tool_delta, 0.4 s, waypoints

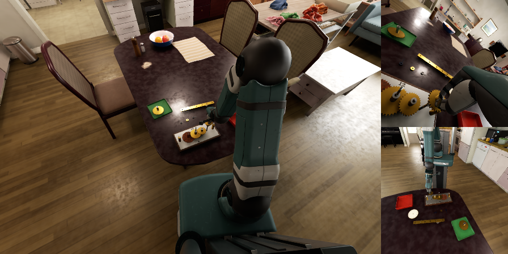R 110 721 510, 0 100 3, -8 -3 100, 2, tips 15 34 124, 16 58 125, 6 44 66. Base. Camera 863, 0 84 54, 100 0 0

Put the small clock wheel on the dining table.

R447528484501500512498t502517494i503484494m500501497 B500500500
